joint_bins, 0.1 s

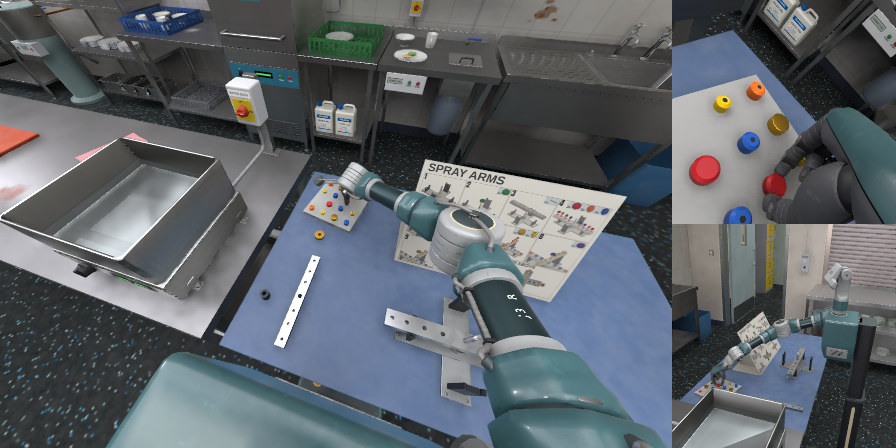R joints 71 -4 -97 48 -133 47 -124, 676 154 32, 2 0 -100, 97 26 2, 9, tips 15 29 124, 16 61 126, 6 44 72, -10 40 64, -21 39 58. Torso joints 794. Base. Head 18 54. Camera 125 21 646, 56 18 -81, 30 -95 0

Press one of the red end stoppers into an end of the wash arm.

129 129 128 130 128 129 129 0 128 128 128 128 128 128 128 128 127 128 128 126 128 129 127 128 128 128 128 128 128
